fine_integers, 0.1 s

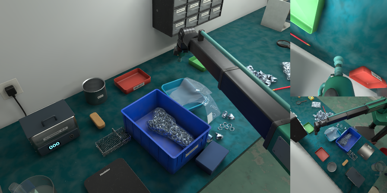R 985 403 99, 30 13 -95, -95 -2 -30, 40. Camera -62 425 798, 73 12 -68, 13 -99 -4
98504,40345,9938,-20419,19576,-1818,4000

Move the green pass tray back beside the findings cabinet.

101460,36020,9326,-19767,21100,-1470,4000
